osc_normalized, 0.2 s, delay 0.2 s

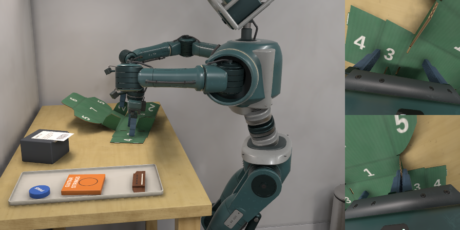R 572 -116 59, 16 1 -99, 23 -97 3, 3. L 451 72 16, 13 6 -99, 43 -90 0, 109. Base. Camera -158 1500 512, 28 -92 -27, -96 -29 0

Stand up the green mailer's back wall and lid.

[-0.075, -0.018, -0.048, 0.028, -0.118, 0.006, 0.94, 0.000, 0.000, 0.000, 0.000, 0.000, 0.000, -1.00, 0.000, 0.000, 0.000]
